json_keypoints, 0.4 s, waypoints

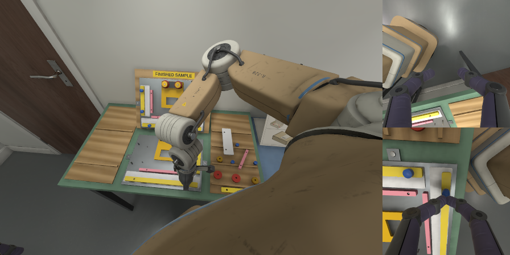R 236 -141 62, 0 0 -100, -76 65 0, 0, tips 0 -6 146, 0 5 147. L 295 302 150, 0 1 -100, 83 55 0, 37, tips 0 27 146, 0 -27 146. Base. Head -36 52. Camera 78 -43 632, 50 -36 -79, -59 -81 0
{"right": {"points": [235.9, -141.2, 181.8, 243.9, -147.8, 61.8, 228.8, -134.7, 61.8], "thumb": [0.0, -6.1, 146.0], "index": [0.0, 5.2, 146.5]}, "left": {"points": [295.5, 301.0, 269.7, 319.1, 317.6, 149.8, 271.5, 286.0, 149.7], "thumb": [0.0, 27.0, 146.1], "index": [0.0, -26.7, 146.3]}, "base": [0.0, 0.0, 0.000], "head": [-0.627, 0.908]}

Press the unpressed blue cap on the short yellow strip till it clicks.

{"right": {"points": [259.0, -172.1, 193.5, 266.9, -178.8, 73.5, 251.7, -165.7, 73.4], "thumb": [0.0, -4.2, 144.1], "index": [0.0, 0.3, 144.8]}, "left": {"points": [295.4, 301.3, 269.5, 319.1, 317.9, 149.5, 271.3, 286.1, 149.4], "thumb": [0.0, 26.8, 146.1]}}
